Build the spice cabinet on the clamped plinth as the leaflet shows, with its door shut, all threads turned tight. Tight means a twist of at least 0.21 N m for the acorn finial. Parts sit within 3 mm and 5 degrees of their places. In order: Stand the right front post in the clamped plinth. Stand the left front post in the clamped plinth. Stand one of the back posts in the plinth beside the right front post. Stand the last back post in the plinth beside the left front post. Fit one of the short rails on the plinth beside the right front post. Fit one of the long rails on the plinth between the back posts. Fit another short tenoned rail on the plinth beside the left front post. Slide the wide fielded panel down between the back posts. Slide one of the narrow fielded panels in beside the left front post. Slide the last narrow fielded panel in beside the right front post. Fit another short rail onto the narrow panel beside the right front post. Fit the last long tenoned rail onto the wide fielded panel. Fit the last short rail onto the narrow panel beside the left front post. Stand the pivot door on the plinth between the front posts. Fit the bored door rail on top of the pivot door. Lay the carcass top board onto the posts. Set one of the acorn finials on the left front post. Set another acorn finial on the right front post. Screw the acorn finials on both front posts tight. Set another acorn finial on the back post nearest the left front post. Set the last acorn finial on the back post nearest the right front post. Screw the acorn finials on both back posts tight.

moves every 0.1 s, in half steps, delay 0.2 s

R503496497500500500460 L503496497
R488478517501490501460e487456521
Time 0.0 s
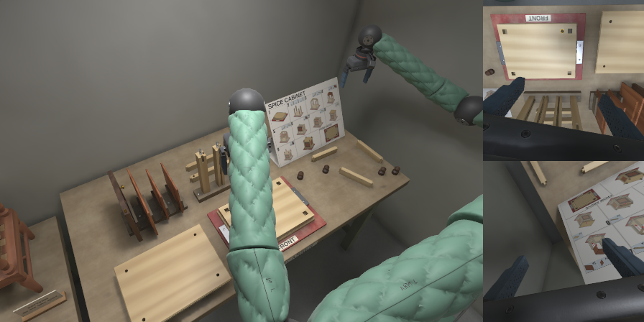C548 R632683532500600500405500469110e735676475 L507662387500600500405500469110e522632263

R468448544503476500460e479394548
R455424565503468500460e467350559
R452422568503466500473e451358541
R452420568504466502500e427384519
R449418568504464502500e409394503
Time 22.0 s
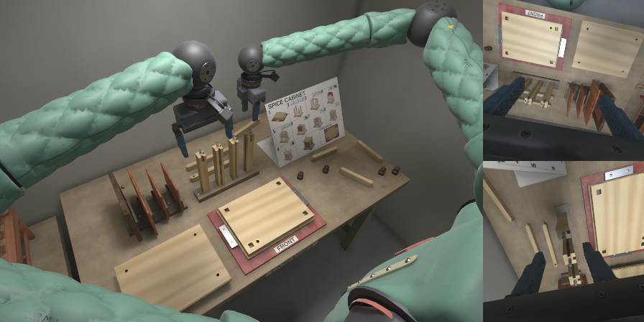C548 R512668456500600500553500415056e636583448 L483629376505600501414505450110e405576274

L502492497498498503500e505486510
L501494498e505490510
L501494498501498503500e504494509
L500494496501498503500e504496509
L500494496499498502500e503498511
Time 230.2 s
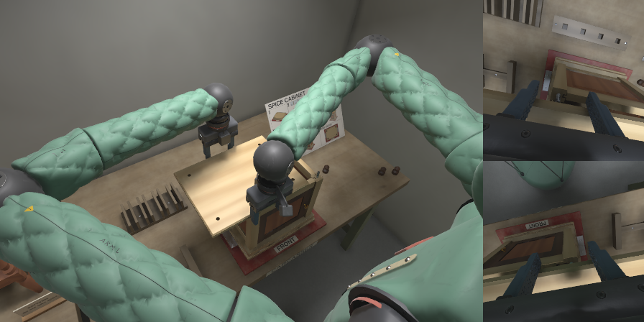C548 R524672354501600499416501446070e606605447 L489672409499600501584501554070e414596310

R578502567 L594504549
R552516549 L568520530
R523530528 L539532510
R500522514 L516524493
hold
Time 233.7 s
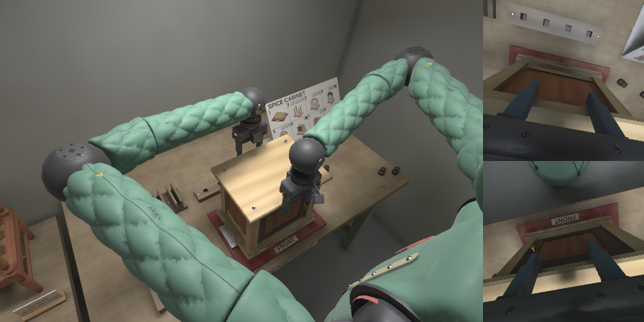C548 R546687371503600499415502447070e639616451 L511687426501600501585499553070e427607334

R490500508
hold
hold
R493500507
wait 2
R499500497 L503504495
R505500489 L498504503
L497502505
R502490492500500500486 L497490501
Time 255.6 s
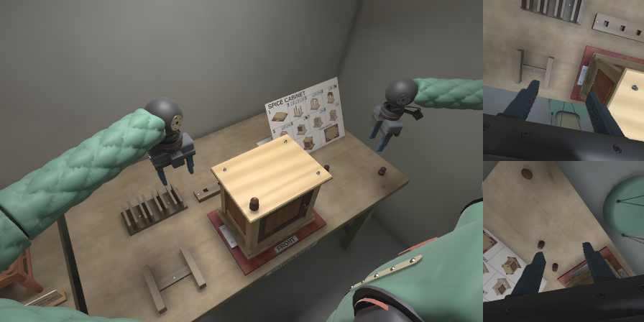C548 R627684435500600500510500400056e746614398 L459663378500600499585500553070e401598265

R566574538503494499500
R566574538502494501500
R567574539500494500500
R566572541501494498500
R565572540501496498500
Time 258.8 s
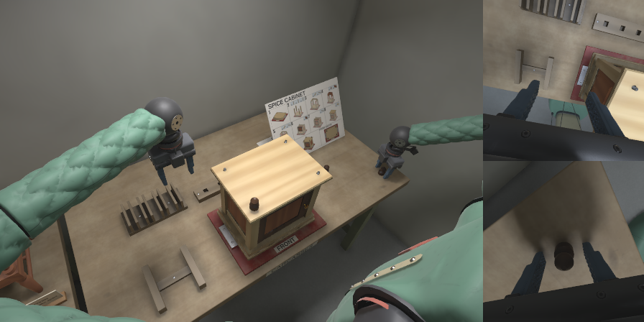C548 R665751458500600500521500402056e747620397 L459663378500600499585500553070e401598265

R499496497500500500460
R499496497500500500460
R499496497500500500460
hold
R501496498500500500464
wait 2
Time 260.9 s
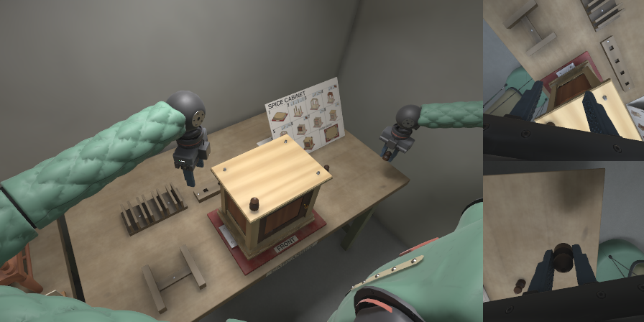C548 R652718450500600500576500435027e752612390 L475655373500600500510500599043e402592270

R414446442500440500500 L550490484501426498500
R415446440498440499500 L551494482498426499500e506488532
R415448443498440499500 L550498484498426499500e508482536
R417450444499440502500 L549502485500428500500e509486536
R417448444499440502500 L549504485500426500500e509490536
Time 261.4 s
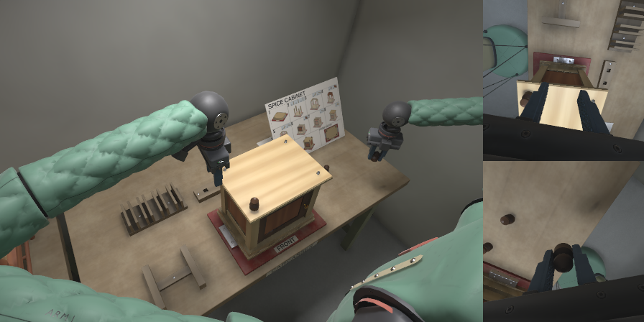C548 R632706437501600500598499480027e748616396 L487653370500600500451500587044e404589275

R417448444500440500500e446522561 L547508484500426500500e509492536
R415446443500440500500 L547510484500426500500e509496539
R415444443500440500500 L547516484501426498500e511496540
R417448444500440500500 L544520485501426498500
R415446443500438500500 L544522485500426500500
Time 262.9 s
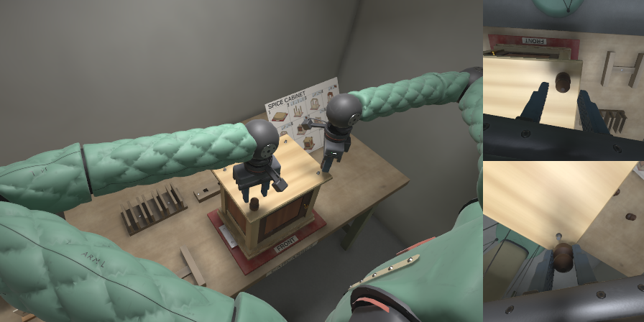C548 R570672396501600500519500598027e687627441 L513666363500600500407500462044e410586297

hold
hold
hold
hold
hold
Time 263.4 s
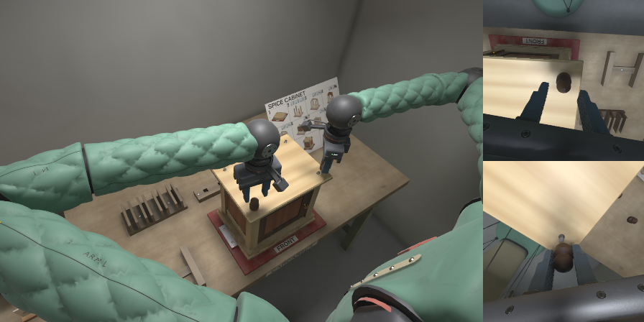C548 R570672396500600500518500598027e686628442 L514666363500600500407500463044e410586297

L499498497
hold
R497500498 L499502497
R487508499 L499520497
R479516499501500498500 L499538497
R484516499 L499544497
R494508499 L499540497
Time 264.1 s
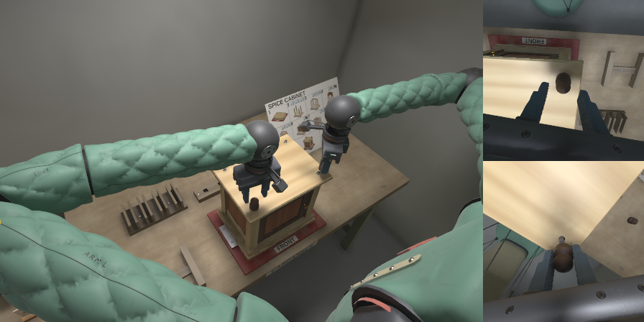C548 R568674396500600500518500598027e683629442 L514669363500600500407500463044e410589297

R499504497 L502532497
R502504497 L502520497
R502506497 L502508497
R499506497
hold
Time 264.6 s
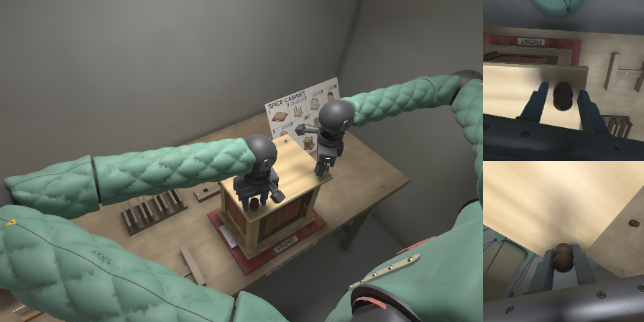C548 R567677397501600500518500598027e683630442 L514678363500600500407500463044e410594299

R499500497
L499498497
hold
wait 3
L499498497500458500494e502500504
L501498498500414500500
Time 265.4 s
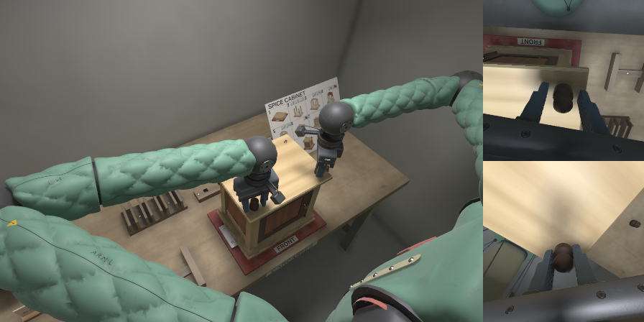C548 R567678397501600500518500598027e683631442 L514678363500600500407500463044e410594299

L501498498500396500500e499506502
L499498497500394500500
L498496499500396500500e498506499
L501496498500404500500
L501498498500438500500
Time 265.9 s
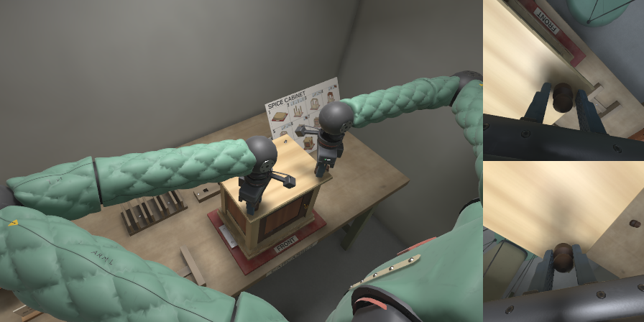C548 R567678397501600500518500598027e683631442 L513678363500600500470500404038e410594299

L499498497501478498500
L499498497
L500498496500500500462
hold
hold
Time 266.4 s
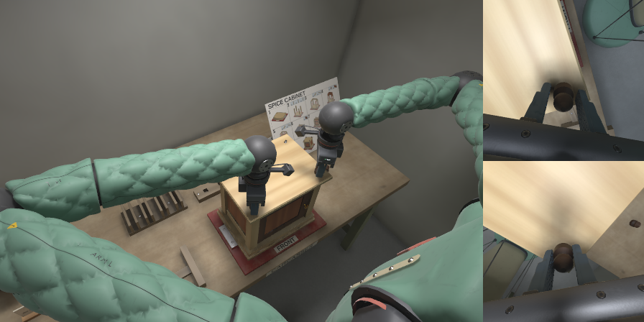C548 R567678397501600500518500598027e683631442 L514678363500600500498500400038e409595299

hold
R499498497500508500500 L501498498500506500500
R499498497500544500500 L501498498500538500500e499498502
R499498497500584500500 L499498497500570500500
R499498497500604500500 L499498497500588500500
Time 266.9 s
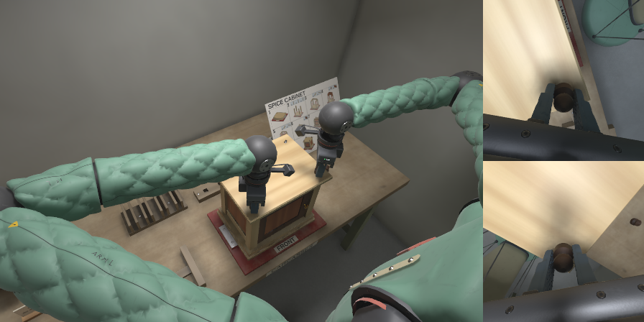C548 R567678397501600500530500595027e683631442 L514678364500600500487500401027e410595299

R499498497500608500500e497508498 L499498497500592500500e499500502
R499500497500608500500 L499498497500592500500
R499500497500608500500 L501498498501590498500e500498500
R499500497500606500500 L501498498501590498500
R499500497500606500500e497512498 L501498498500590500500
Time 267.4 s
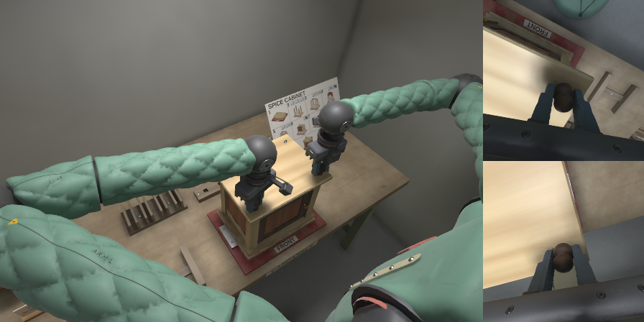C548 R567678397500600499593500537027e683633442 L513678364500600499423500436027e410594300

R499500497500606500500 L499498497500590500500
R499500497500606500500 L499498497500582500500e501500503
R499500497500606500500 L500498496501550498500
R501500498500606500500 L502498497500518500500
R501500498500608500500e497512498 L501498498500504500500
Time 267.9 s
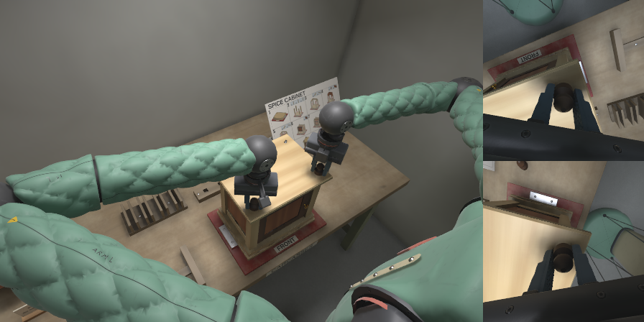C548 R566678397500600499576500435027e683636441 L513678364500600500401500511027e410593300

R499500497500610500500
R500500496500608500500
R499500497500608500500
R501500498500606500500e497510498
R502500497500606500500
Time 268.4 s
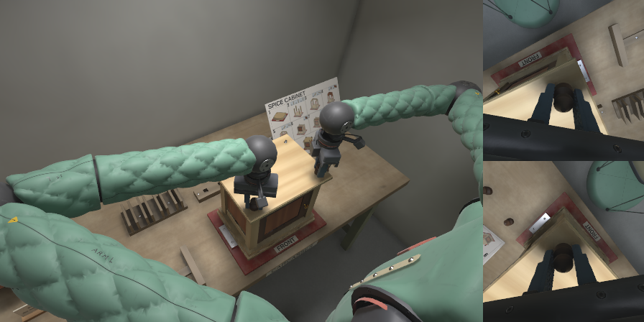C548 R566678397499600500486500401027e683640441 L514678364500600499401500512027e410593300

R500500496500606500500
R499500497500608500500
R499500497499608502500
R501500498499606502500e502512497
R500500496500608500500
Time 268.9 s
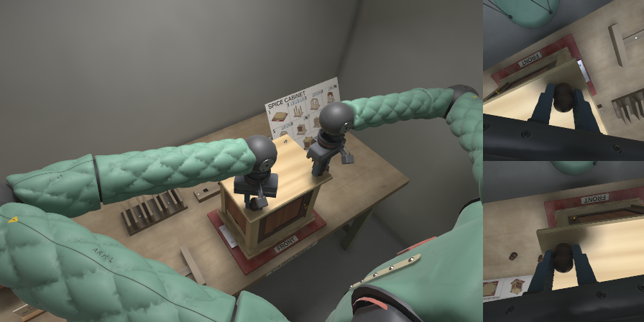C548 R566678397500600501410500457027e682643440 L514678364500600499401500512027e410593300

R500500496500608500500
R499500497500608500500
R499500497500600500500e498514499
R499500497500562500500
hold
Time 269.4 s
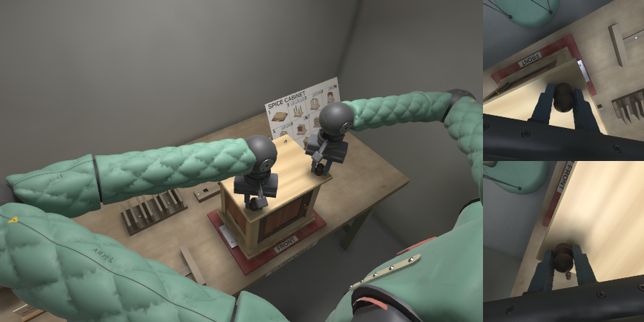C548 R567678397500600501414500551027e682646439 L514678364500600499401500512027e410593300

hold
hold
R499498497500500500500
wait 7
R499498497500500500511 L500498496500500500511
hold
hold
hold
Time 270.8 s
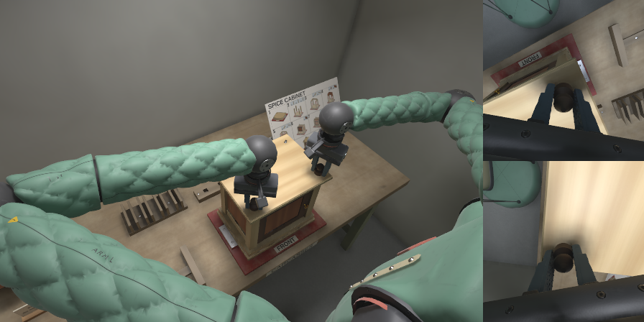C548 R567678397500600501420500559027e682646439 L514678364500600499401500512027e410593300

R499496497500490500500 L501498498501498498500
R499498497500454500500 L501498498501486498500
R500498496500418500500 L499498497500474500500
R500498496500398500500 L499498497500468500500
R499498497499394502500 L501496498502466501500
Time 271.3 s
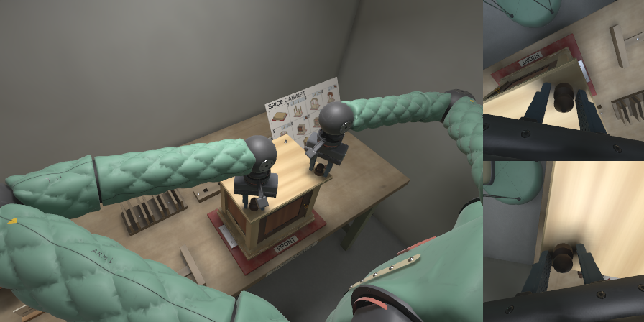C548 R566678397500600500412500548038e682646439 L514678364501600500400501508038e410593299

R499498497499388502500e501482503 L501496498502464501500
R501496498500390500500 L501498498500466500500
R501496498500392500500 L499498497500466500500e502502504
R499498497500390500500 L499498497500466500500
R499496497500390500500 L499496497500466500500
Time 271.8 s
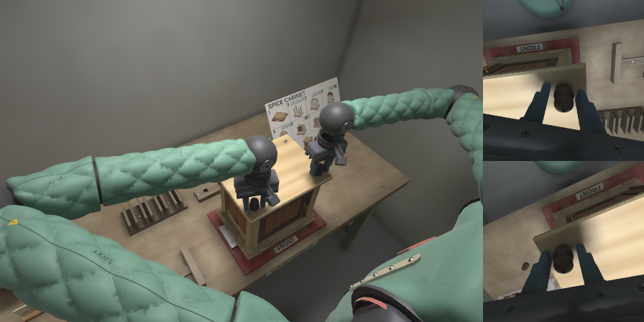C548 R567678397500600500417500444038e683641440 L514678364500600500404500474038e410594300

R499498497500390500500 L499498497500466500500
R499498497500388500500 L501498498500466500500
R500498496502388501500 L501498498500466500500e501502503
R502496497502390501500e498486503 L499498497500466500500
R501496498500390500500 L500498496500466500500
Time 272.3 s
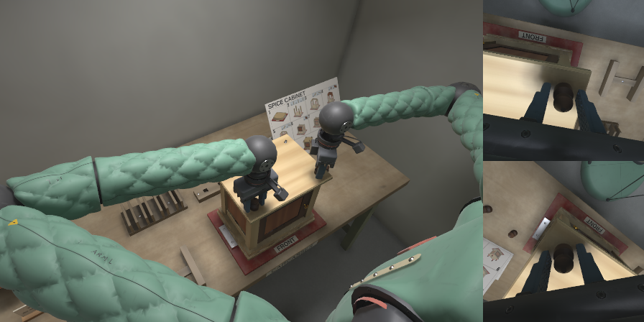C548 R566678397500600499494499400038e683639440 L514678364500600500415500447038e410594300

R499496497500388500500 L500498496500464500500
R499498497500390500500 L501498498502466501500
R499496497502388501500 L501496498503466499500
R499496497502390501500e493488503 L499498497501466498500
R499496497500392500500 L499498497500466500500
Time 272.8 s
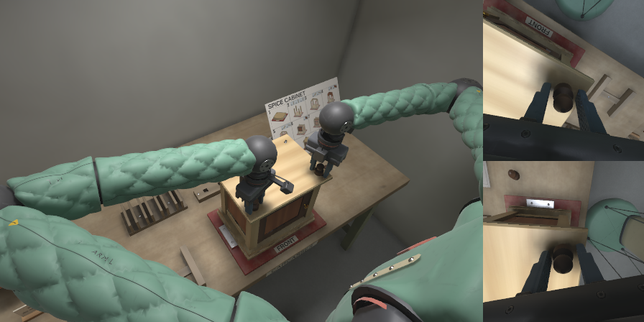C548 R567678397500600499582499443038e683636441 L514678364500600500436500423038e410595300

R499498497500388500500 L499498497500466500500e502500504
R499498497500388500500 L501498498500466500500
R501496498502392501500 L501498498500466500500
R499496497502388501500 L500498496500466500500
R499498497500388500500e493488503 L500498496500466500500
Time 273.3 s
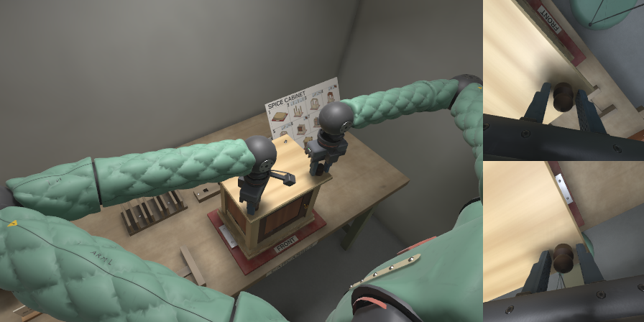C548 R566678397500600500587500549038e683633442 L514678364500600500467500406038e409595299

R499498497500390500500 L499498497500466500500
R499496497500396500500 L499498497500468500500
R500496496500432500500 L499498497500478500500
R499498497500472500500
R501498498
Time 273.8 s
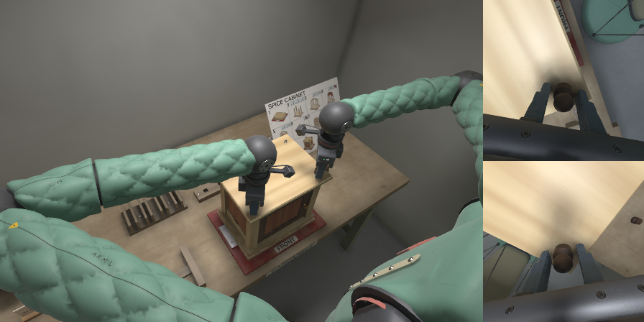C548 R566678397500600500514500599038e683631442 L513678364500600500495500400038e409596299

R501498498500500500462 L501498498500500500462
hold
hold
hold
R499498497500506500500 L500498496502506501500e502496504
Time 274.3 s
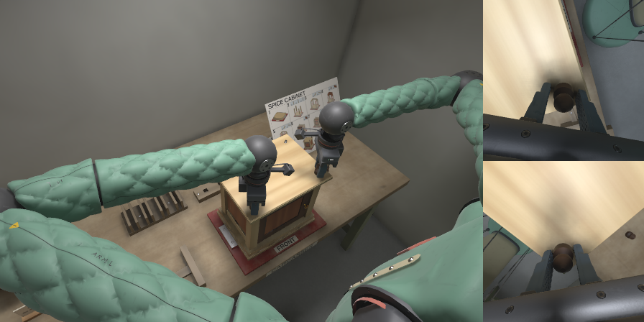C548 R567678397500600500502500600027e683630442 L514678364500600500499500400031e409596299

R499498497500542500500 L500498496502542501500e502494504
R499498497500584500500 L499498497500584500500
R499498497500606500500 L501498498500606500500
R499498497500610500500 L501498498500610500500e502498504
R499498497500612500500e497508501 L499498497500612500500
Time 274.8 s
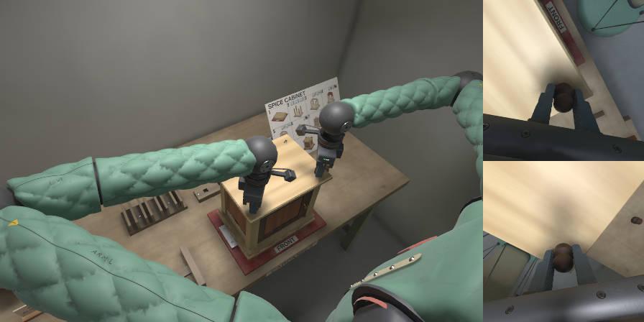C548 R567678397500600500541500591027e683632442 L514678364500600500459500409027e409595299

R499498497500610500500 L499498497500610500500
R499498497500610500500 L499498497500610500500e498500499
R499498497500610500500 L501498498500610500500
R499498497500612500500 L501498498500612500500e501498503
R499498497500610500500 L501498498500610500500
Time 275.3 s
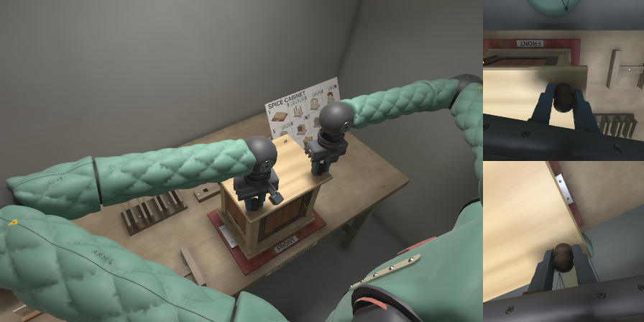C548 R567678397500600500599500512027e683634442 L513678364500600500401500488027e410593300

R499498497500612500500 L499498497500612500500e498500499
R500498496500612500500 L500498496500610500500
R500498496500610500500 L500498496500610500500e502498504
R499498497500610500500 L501498498500610500500
R499498497500608500500e496508500 L501498498500608500500
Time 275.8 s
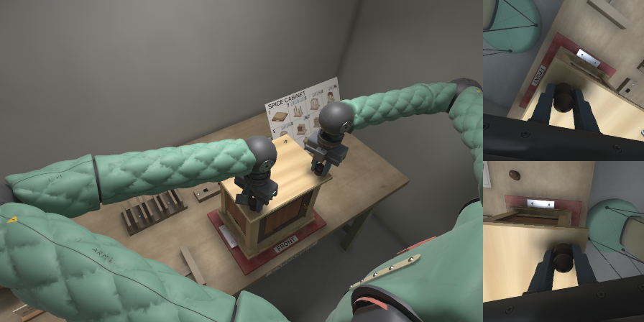C548 R566678397500600500569500427027e683637441 L514678364500600500431500572027e410593300

R499498497500612500500 L499498497500612500500
R499498497500612500500 L499498497500612500500e500498500
R501498498500610500500 L499498497500610500500
R501498498500610500500 L502498497500612500500e501498503
R499498497500610500500 L502498497500610500500
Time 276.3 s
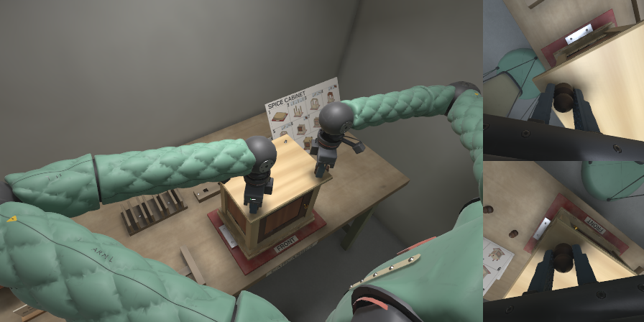C548 R566678397500600500474500404027e682640441 L513679364500600500526500597027e410591300

R500498496500612500500e497510498 L501498498500612500500e501498506
R500498496500612500500 L499498497500612500500
R499498497500612500500 L499498497500612500500
R499498497500612500500 L500498496500612500500e502500504
R499498497500610500500 L499498497500610500500
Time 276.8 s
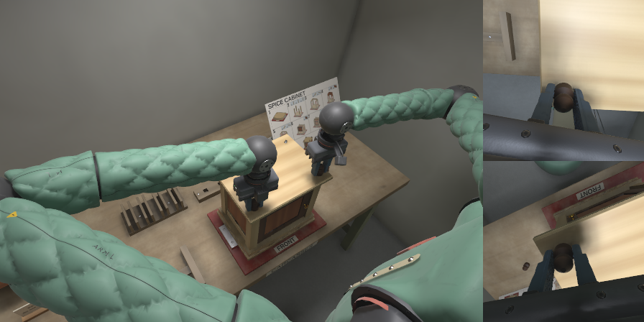C548 R567678397500600500401500483027e682644440 L514679364500600500598500517027e410590300

R499498497500604500500 L499498497500604500500e500498500
R499498497500570500500 L499498497500568500500
Re497500501 L500498496500528500500
L501498498500506500500
R499498497500500500500
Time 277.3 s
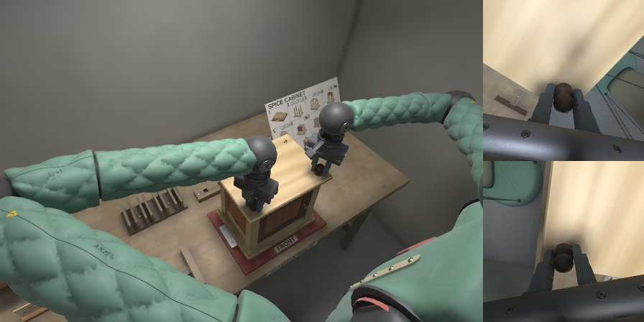C548 R567678397500600500419500559027e682647439 L514679364500600500581500442027e411589300

hold
R499498497500500500511 L500498496500500500511
hold
hold
hold
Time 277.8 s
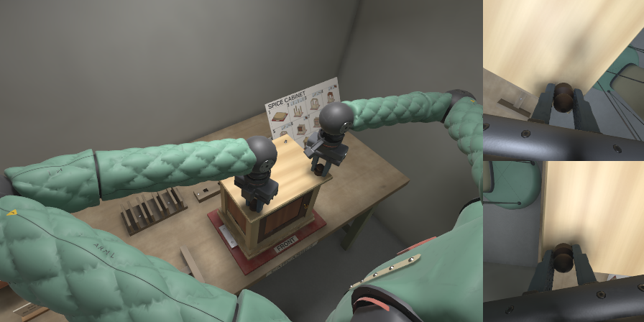C548 R566678397500600500420500560027e682646439 L514679363500600500580500440038e411589300

hold
hold
hold
hold
R499496497500496500500 L501498498500494500500
R500496496500460500500 L501496498500458500500
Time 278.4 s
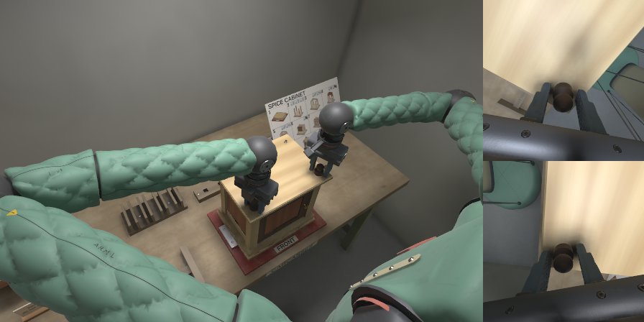C548 R566678397500600500420500560038e682646439 L514679363500600500580500440038e411589300

R500498496500416500500 L499496497500416500500
R499498497500396500500 L499498497502396501500e497508498
R499496497500392500500 L499500497502392501500
R501496498500390500500e501486503 L501498498500392500500e499506502
R501498498500392500500 L501498498500392500500
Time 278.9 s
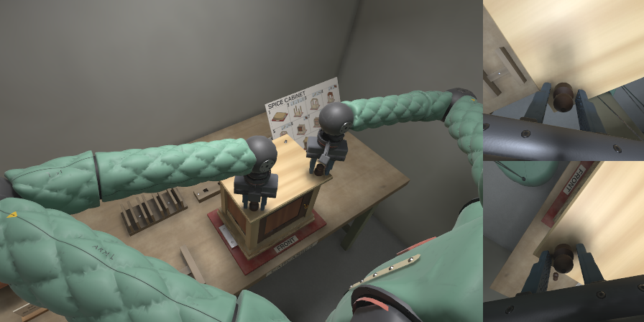C548 R566678397500600500400500503038e682645440 L514679364500600500600500498038e411590300

R499498497500388500500 L499498497500388500500e498506499
R499498497500390500500 L500498496500390500500
R499496497500390500500e500486504 L499496497500390500500e500506500
R499496497500388500500 L501498498500388500500
R499496497500388500500 L501498498502388501500
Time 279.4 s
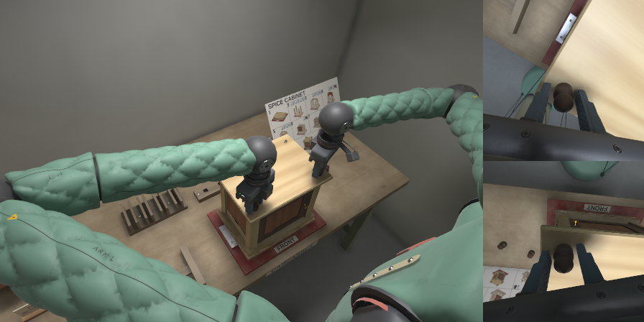C548 R566678397500600500445500417038e682642440 L514679363500600499555500583038e410591300

R501498498500388500500 L499498497500388500500e498508499
R501498498500392500500 L499498497500390500500
R500498496500388500500 L499498497500388500500e498506499
R500498496500390500500 L502498497500388500500
R499496497500392500500e500488504 L499496497500390500500
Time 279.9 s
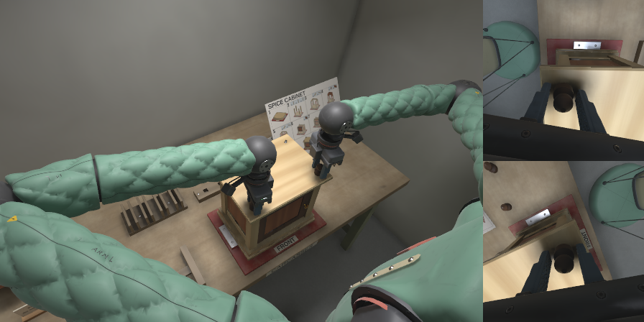C548 R567678397500600500543499410038e683638441 L514679364500600500456500590038e410592300

R498496499500390500500 L499498497500392500500
R499496497502388501500 L499498497500388500500e501506503
R499498497500388500500 L500500496500388500500
R501498498500390500500 L501498498500390500500e501508503
R499498497500390500500 L501498498500390500500
